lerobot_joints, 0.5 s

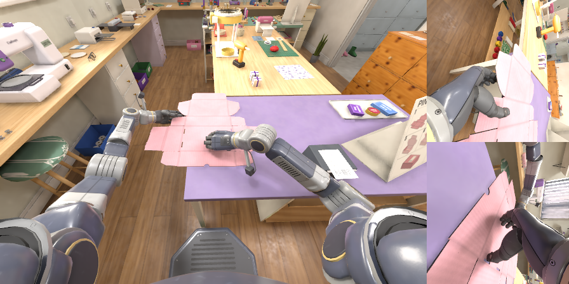R joints 47 49 -82 110 51 -59 -48, 483 -41 811, 58 1 -81, 1 100 2, 86, tips 11 -5 123, 13 102 123, 3 92 125, -12 91 122, -28 92 108. L joints 21 62 -32 18 97 -68 24, 703 152 805, -4 -100 -8, -81 -1 59, 75, tips 15 -2 124, 21 -92 126, 4 -92 125, -12 -93 121, -27 -93 108. Torso joints 455. Base. Head -2 51. Camera 106 -4 1311, 62 -2 -78, -3 -100 0
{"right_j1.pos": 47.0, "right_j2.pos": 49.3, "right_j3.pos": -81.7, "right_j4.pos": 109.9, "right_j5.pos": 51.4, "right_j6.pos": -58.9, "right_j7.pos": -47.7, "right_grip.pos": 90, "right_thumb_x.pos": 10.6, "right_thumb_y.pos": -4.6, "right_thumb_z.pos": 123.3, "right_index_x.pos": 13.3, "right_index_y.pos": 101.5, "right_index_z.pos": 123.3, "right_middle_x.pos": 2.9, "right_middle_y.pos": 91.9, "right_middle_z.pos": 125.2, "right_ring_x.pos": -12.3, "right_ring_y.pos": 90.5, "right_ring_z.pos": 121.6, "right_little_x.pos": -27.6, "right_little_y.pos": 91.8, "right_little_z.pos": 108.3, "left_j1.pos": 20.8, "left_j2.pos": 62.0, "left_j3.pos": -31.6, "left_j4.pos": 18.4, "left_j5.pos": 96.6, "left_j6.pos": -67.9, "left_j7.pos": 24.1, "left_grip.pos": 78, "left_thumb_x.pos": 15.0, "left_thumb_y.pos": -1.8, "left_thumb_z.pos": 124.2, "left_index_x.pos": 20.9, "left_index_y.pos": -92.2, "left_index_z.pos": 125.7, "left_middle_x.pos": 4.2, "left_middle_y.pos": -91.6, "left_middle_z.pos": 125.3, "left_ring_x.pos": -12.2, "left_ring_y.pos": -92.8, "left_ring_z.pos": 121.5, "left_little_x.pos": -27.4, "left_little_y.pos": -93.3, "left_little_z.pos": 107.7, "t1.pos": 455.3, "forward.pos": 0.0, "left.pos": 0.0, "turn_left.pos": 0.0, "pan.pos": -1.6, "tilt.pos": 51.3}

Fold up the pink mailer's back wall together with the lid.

{"right_j1.pos": 45.1, "right_j2.pos": 49.7, "right_j3.pos": -82.4, "right_j4.pos": 108.3, "right_j5.pos": 50.5, "right_j6.pos": -60.0, "right_j7.pos": -47.2, "right_grip.pos": 74, "right_thumb_x.pos": 14.8, "right_thumb_y.pos": 5.3, "right_thumb_z.pos": 124.3, "right_index_x.pos": 20.4, "right_index_y.pos": 94.7, "right_index_z.pos": 125.6, "right_middle_x.pos": 4.5, "right_middle_y.pos": 91.6, "right_middle_z.pos": 125.2, "right_ring_x.pos": -12.3, "right_ring_y.pos": 90.4, "right_ring_z.pos": 121.6, "right_little_x.pos": -27.5, "right_little_y.pos": 91.7, "right_little_z.pos": 108.7, "left_j1.pos": 23.5, "left_j2.pos": 60.4, "left_j3.pos": -35.7, "left_j4.pos": 26.0, "left_j5.pos": 98.7, "left_j6.pos": -67.2, "left_j7.pos": 28.3, "left_grip.pos": 79, "left_thumb_x.pos": 15.2, "left_thumb_y.pos": -1.4, "left_thumb_z.pos": 123.9, "left_index_x.pos": 21.0, "left_index_y.pos": -92.4, "left_index_z.pos": 125.7, "left_middle_x.pos": 4.2, "left_middle_y.pos": -91.8, "left_middle_z.pos": 125.3, "left_ring_x.pos": -12.3, "left_ring_y.pos": -93.2, "left_ring_z.pos": 121.5, "left_little_x.pos": -27.3, "left_little_y.pos": -93.5, "left_little_z.pos": 108.0, "t1.pos": 454.3, "forward.pos": 0.0, "left.pos": 0.0, "turn_left.pos": 0.0, "pan.pos": -1.6, "tilt.pos": 51.3}
